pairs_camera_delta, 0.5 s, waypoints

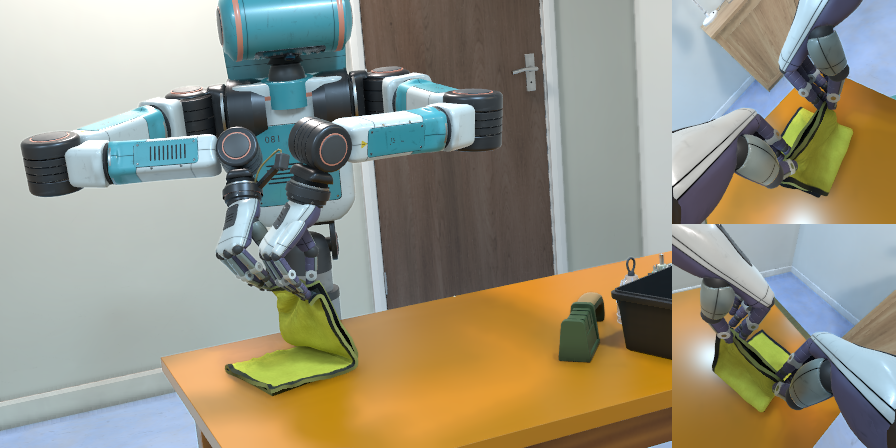R -103 90 1527, 54 83 16, -55 49 -68, 0, tips 15 41 123, 21 54 121, 4 49 123, -13 48 120, -28 50 106. L -50 95 1439, 37 88 28, 91 -41 10, 0, tips 17 -38 123, 22 -53 121, 5 -52 125, -13 -48 119, -27 -50 106. Camera 507, -10 -98 -20

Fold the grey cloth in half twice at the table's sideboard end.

R: position x=-8 y=+3 z=-3 rotation rx=+0.0 ry=-0.2 rz=+0.1 thumb thumb_x=+2 thumb_y=+21 thumb_z=-9 index index_x=-1 index_y=-11 index_z=-4 middle middle_x=+1 middle_y=-6 middle_z=-3 ring ring_x=+0 ring_y=+0 ring_z=+0 little little_x=+0 little_y=+0 little_z=+1 | L: position x=-8 y=+2 z=-4 rotation rx=+0.3 ry=+0.1 rz=+0.3 thumb thumb_x=+0 thumb_y=-21 thumb_z=-10 index index_x=-2 index_y=+11 index_z=-4 middle middle_x=+0 middle_y=+9 middle_z=-4 ring ring_x=+0 ring_y=+0 ring_z=+0 little little_x=+0 little_y=+0 little_z=+0
